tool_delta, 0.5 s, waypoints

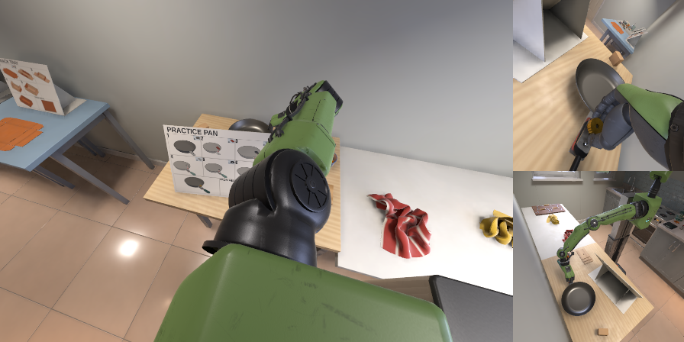R 112 628 666, 9 99 12, -98 7 19, 27, tips 15 24 125, 24 67 126, 6 67 125, -10 40 66. Base. Head -74 56. Camera 701, 0 83 56, 100 0 0

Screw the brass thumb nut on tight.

R499499500502515527482t502520495i499488497m499491497r500500497 B500500500
